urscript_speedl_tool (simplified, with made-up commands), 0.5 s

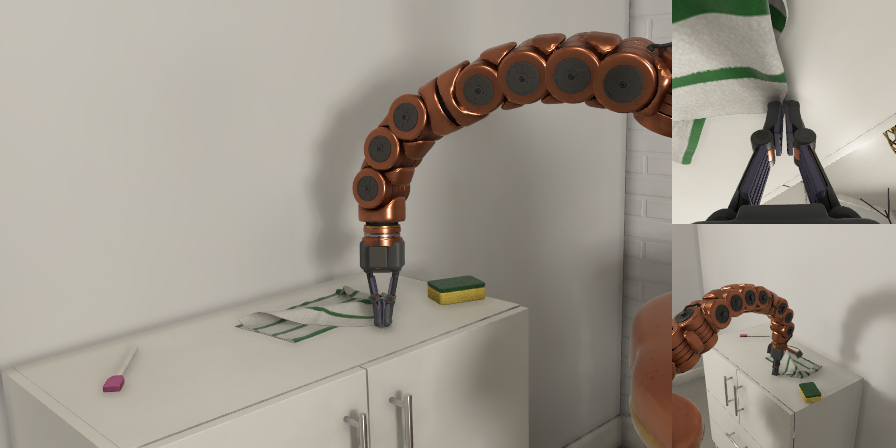R 60 431 1305, -3 99 -13, 98 0 -22, 2. Camera 449, -1 20 98, 100 5 0

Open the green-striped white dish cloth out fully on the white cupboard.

speedl(in_tool([-0.001, 0.002, 0.001, 0.00, 0.00, -0.02]), a=5)
rq_move(215)
